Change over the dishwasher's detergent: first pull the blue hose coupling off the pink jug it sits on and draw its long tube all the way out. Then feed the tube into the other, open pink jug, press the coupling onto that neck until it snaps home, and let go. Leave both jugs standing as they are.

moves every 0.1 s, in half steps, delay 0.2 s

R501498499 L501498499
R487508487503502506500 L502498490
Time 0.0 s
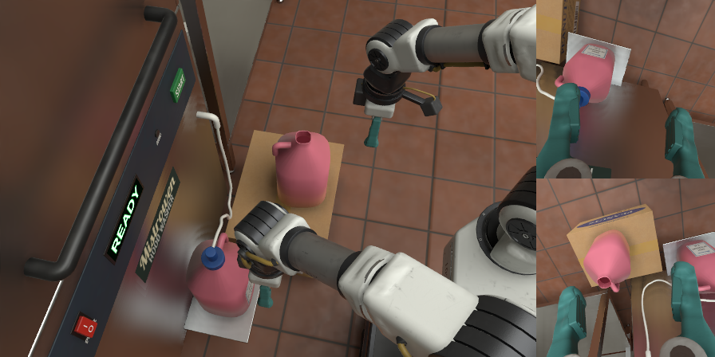C563 R540692375500600500478500402072e585597327 L492702307500600500478500402072e543611260

R466522469507506513500 L503498480
R444538449510510521500 L502498462
R430546437512512527500 L501498443
R423552433512514530500 L501498426
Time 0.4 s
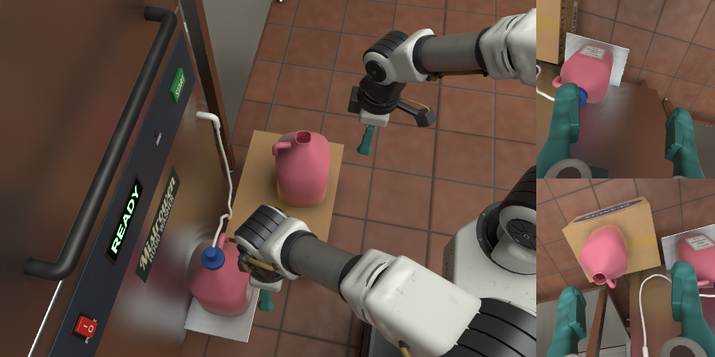C563 R534696370493600504474502403072e585597326 L492702303500600500478500402072e543610259

R421552431514514531500 L502498414
R430548437514514528500 L504498418
R444536446510510524500 L503498432
R452530454508508520500 L503498443
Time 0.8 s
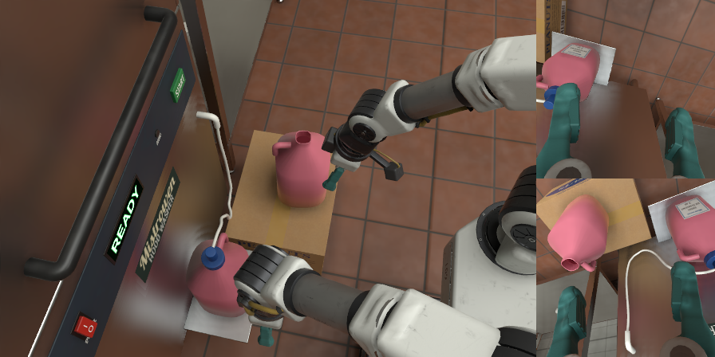C563 R519707358475596515464505407072e578599327 L492701288500600500478500402072e546605251

R457528459507508518500 L503500449
R458528460506506517500 L502500456
R461526463506506517500 L502498462
R462522467507506516500 L502498465
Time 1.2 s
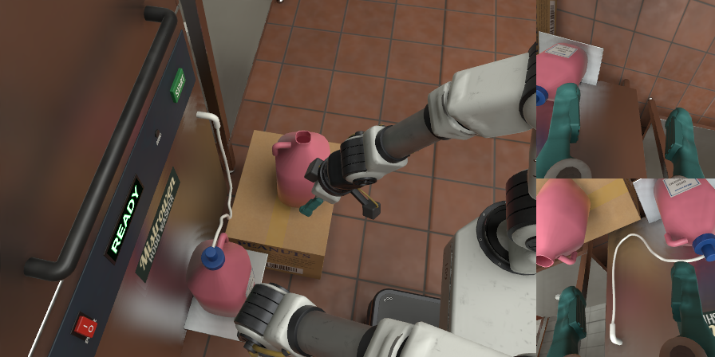C563 R509715348464591521458504409072e568601322 L493702276500600500478500402072e549603247

R461522466508506517500 L502498465
R449530457511510520500 L502498467
R433542446514512526500 L502498470
R420550436515514530500 L503500480
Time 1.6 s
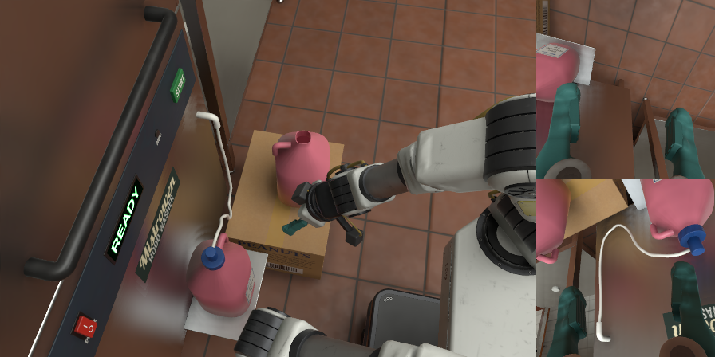C563 R500721341455585529452504412072e557608303 L493701270500600500478500402072e550602244

R419552437515514533500
R417556447515514533500 L501498499
R414562455514512531500
R417566470510508524500
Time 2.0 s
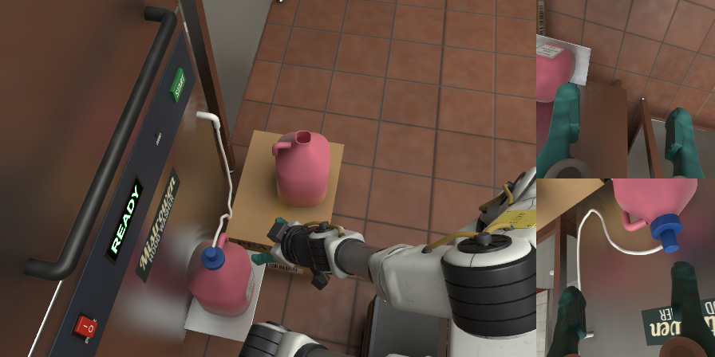C563 R485730331444572540444502417072e551633275 L493702268500600500478500402072e550602243

R421568482
R436560501
R450548512e472562517
R473528512e480542514
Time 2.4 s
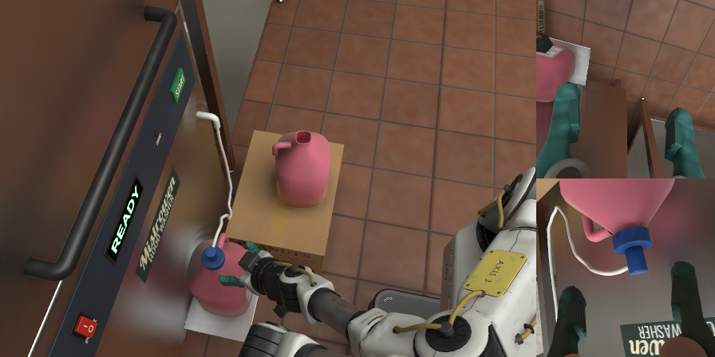C563 R468745328439564546440500420072e547657268 L493702268500600500478500402072e550602243

Re490520507
R499500501 Le499500501
hold
hold
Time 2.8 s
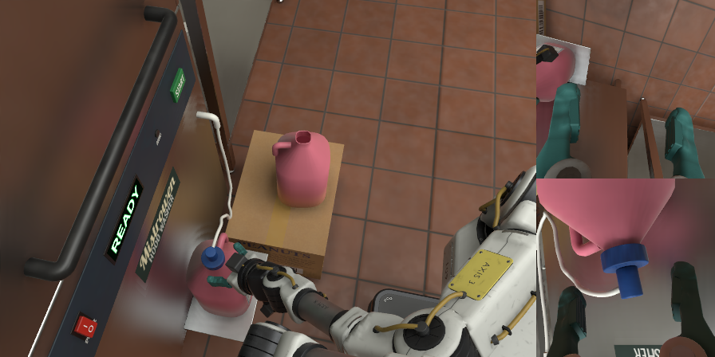C563 R466748329438564545440500420072e545662270 L493702268500600500478500402072e550601244

hold
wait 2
R501496501
hold
hold
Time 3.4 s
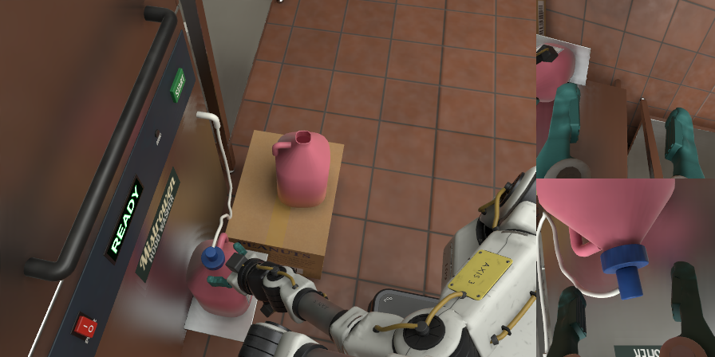C563 R466748329438564545441500420072e545662270 L493702268500600500478500402072e550602244

hold
R487512510
R474526520
R470534527 L501498501
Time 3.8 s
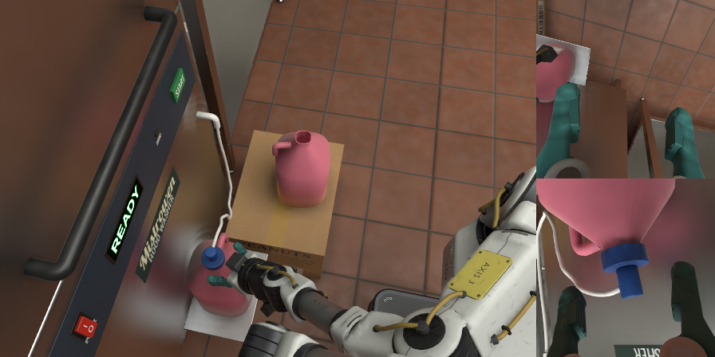C563 R465748329438564545441500420072e544663271 L493701268500600500478500402072e550602244

R470534527
R470530524
R474526520
R486514511
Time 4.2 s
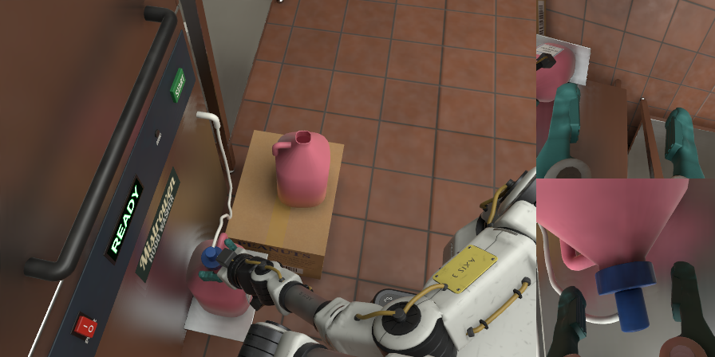C563 R458755335439564546440500420072e539670277 L493701268500600500478500402072e551601244

R496504504
hold
hold
R500498500500500500460
R500498500500500500460
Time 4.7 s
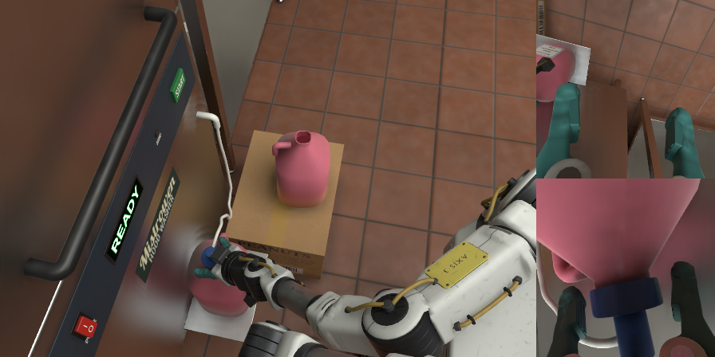C563 R456757336439564545441500420072e538673279 L493701268500600500478500402072e551601244

R500498500500500500460
hold
R503498500500500500460
R503498500500500500490
R503498500500500500490
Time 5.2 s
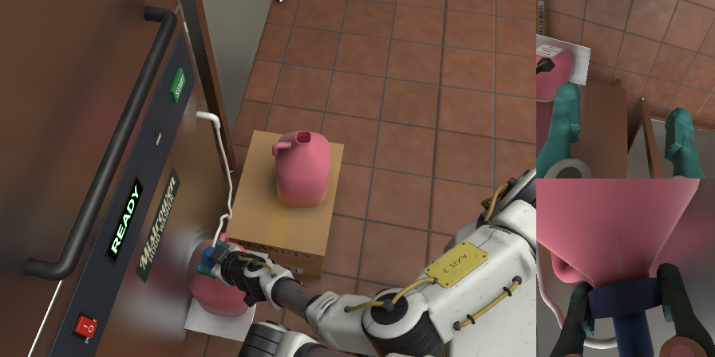C563 R456757336439565545441500420051e538673279 L493701268500600500478500402072e551601244

R503498500500500500490
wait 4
R503490500
R501480499
R500458500501496501500
R501444499500492500500
R500424500500482500500
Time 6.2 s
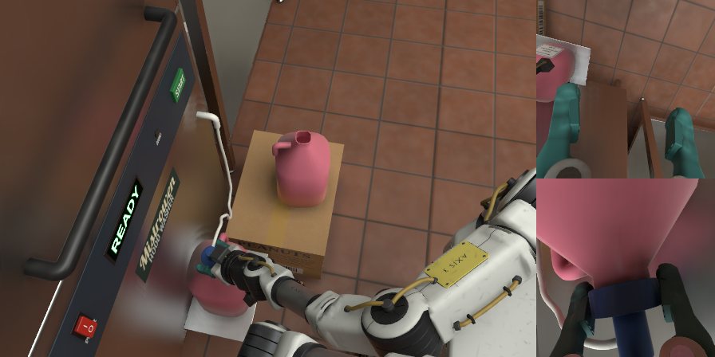C563 R456754336438564545441500419051e538669279 L493701268500600500478500402072e551601244

R499406499500472500500
R499394499500464500500
R500390497500460500500
R500388497500460500500
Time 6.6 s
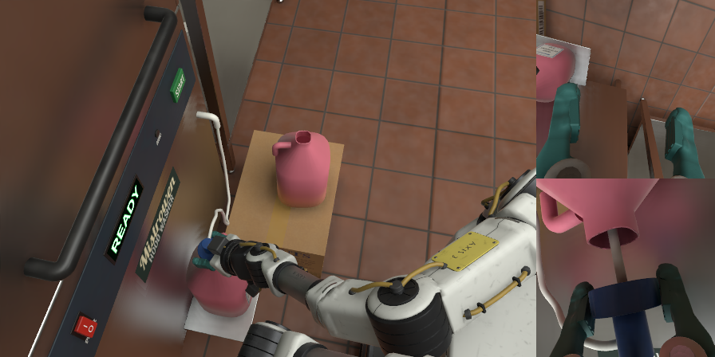C563 R456739335432564536453500412051e537649283 L493701268500600500478500402072e550601244

R499388496500460500500
R497388497500460500500
R500388497500460500500e540404584
R500388497500462500500e547416582
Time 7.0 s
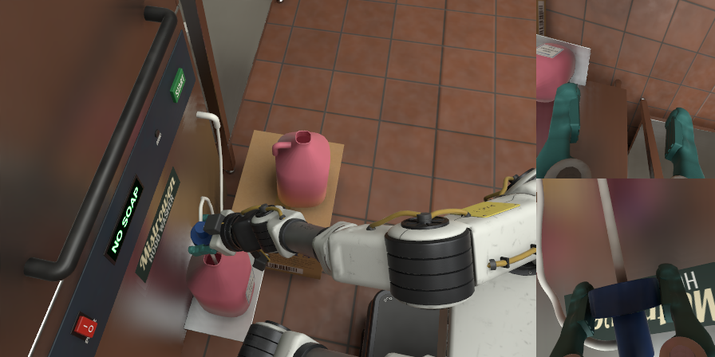C563 R456715334425564514482500402051e541626296 L493701268500600500478500402072e550601244

R500390497500464500500e550430577
R500404500500476500500e546448556
R501422501
R500454500
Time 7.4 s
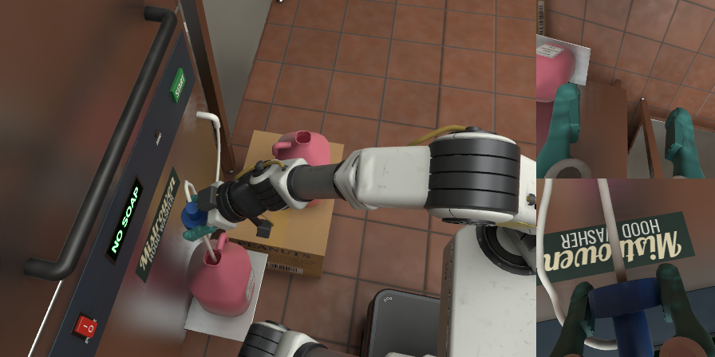C563 R456696334423564497504500400051e551611310 L493701268500600500478500402072e550601244

R500480500
hold
hold
hold
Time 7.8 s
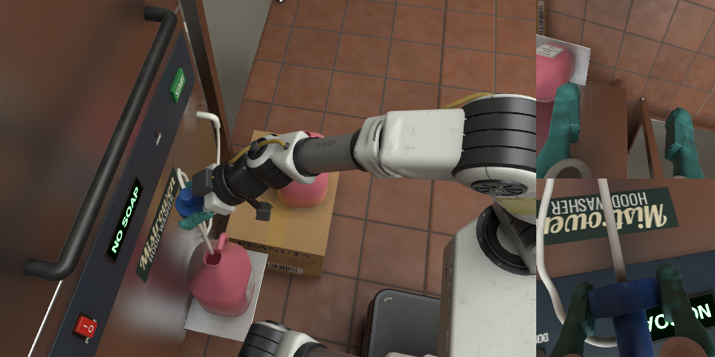C563 R456688334424565496506500400051e554609312 L493701268500600500478500402072e550601244

R517486520500496500500
R531474543500494500500
R549468567500490500500
R557470578501488501500
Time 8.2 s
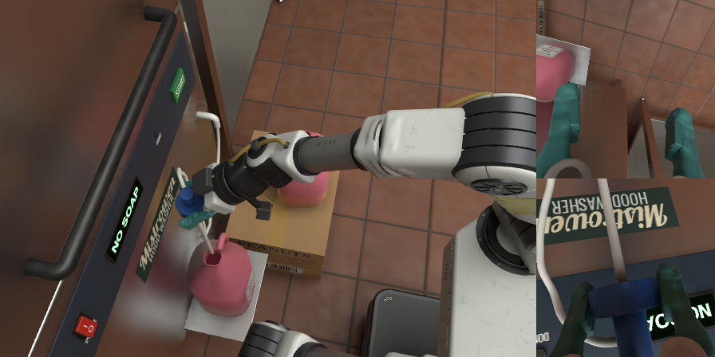C563 R458687336424565495507500400051e556607314 L493701268500600500478500402072e550601244

R564480588500488500500
R567490594500488500500
R568498595500486500500
R568498595500486500500
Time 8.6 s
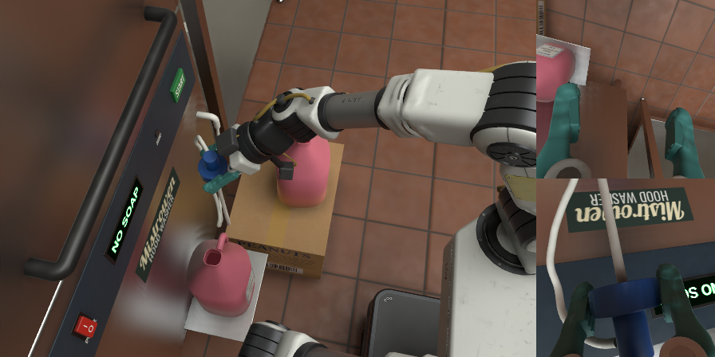C563 R469682352424564489515500401051e561604321 L493701268500600500478500402072e550601244

R570498594500486500500
R568498593501488499500
R570498597500488500500
R568498595500488500500 L501498499
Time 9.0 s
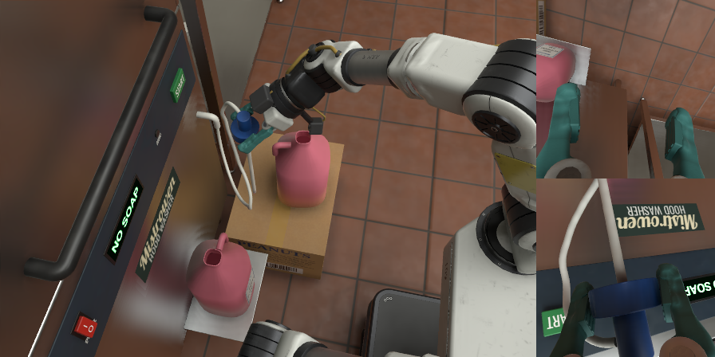C563 R482682371426564482524500403051e559606328 L493701268500600500478500402072e550601244

R568498595501488501500
R567500591501490501500
R564506585
R559514580
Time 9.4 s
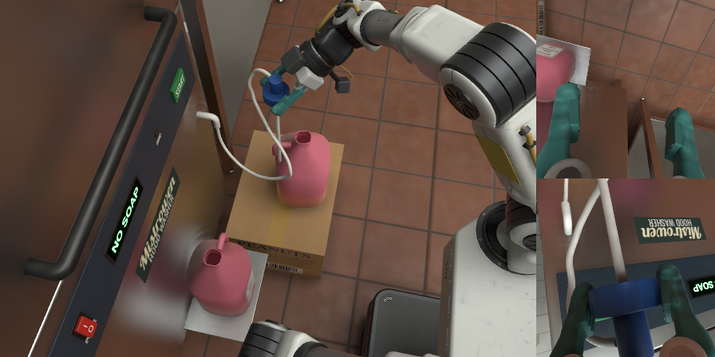C563 R496682390427564475532500405051e556611339 L493701268500600500478500402072e551601244

R547516565
R536512548
R520504526
R508500509
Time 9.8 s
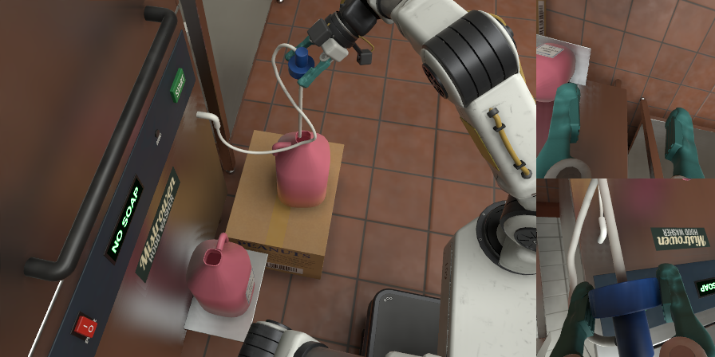C563 R506685405428564474534500406051e554617349 L493701268500600500478500402072e551601244

hold
hold
hold
hold
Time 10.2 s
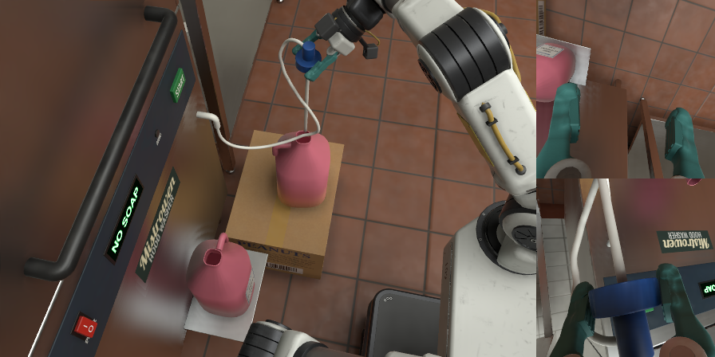C563 R508686407428564475533500406050e554617350 L493701268500600500478500402072e550601244

hold
R501494496
hold
hold
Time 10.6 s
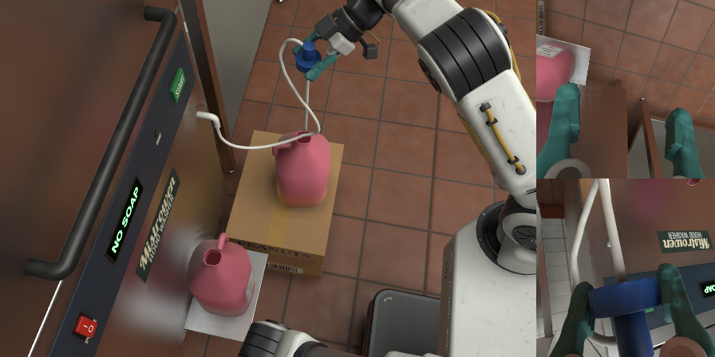C563 R508686407428564475533500406050e554617350 L493701268500600500478500402072e550601244

hold
R500512500
R499528499
R499538499
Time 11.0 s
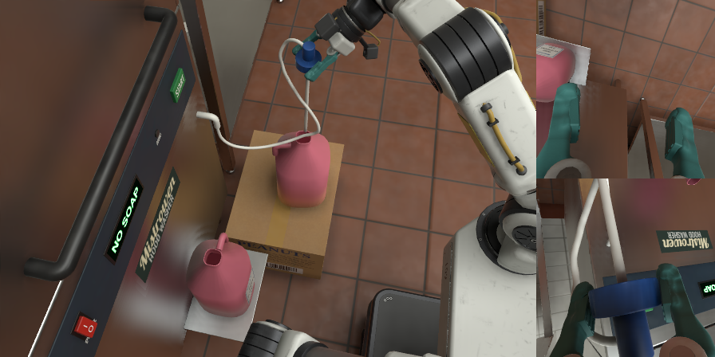C563 R508686407428564475533500406050e554618350 L493701268500600500478500402072e550601244

R501540499
R501552499
R501568499
R501584499
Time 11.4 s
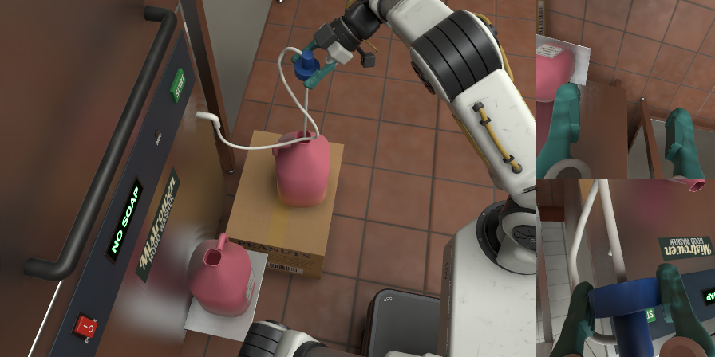C563 R508694407428564474533500406050e552622353 L493701268500600500478500402072e550601244

R501592499
R501596499
R503596500
R501598499
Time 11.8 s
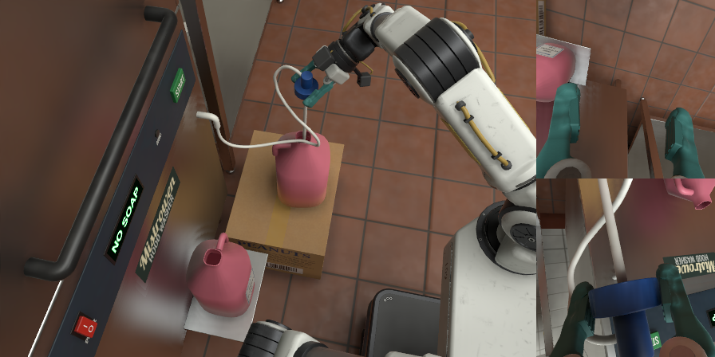C563 R508712407427564474534500406050e548632359 L493701268500600500478500402072e551601244

R501598499501500499500
R501592499
R503584497
R504570499
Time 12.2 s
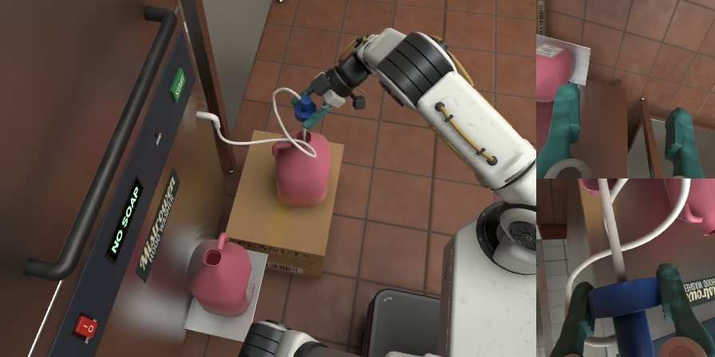C563 R508732407428564474534500406050e546645365 L493701268500600500478500402072e551601244

R503550500
R501528499
hold
hold
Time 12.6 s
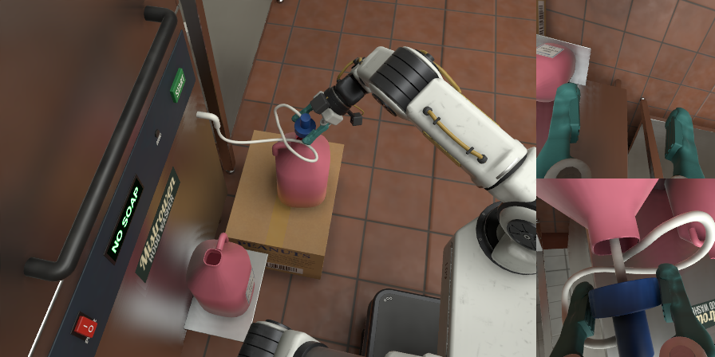C563 R508745407428564474534500406051e546653367 L493701268500600500478500402072e551601244

hold
R496498490
R492500483
R492502480
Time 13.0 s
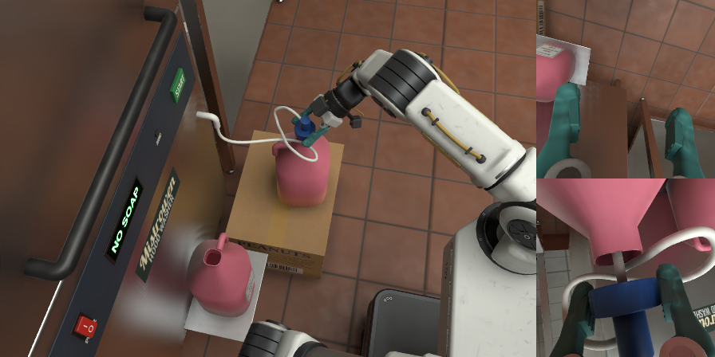C563 R508746406428564475533500406051e546653367 L493701268500600500478500402072e550601244

R494502483
R496502490
R499502496
R504502507
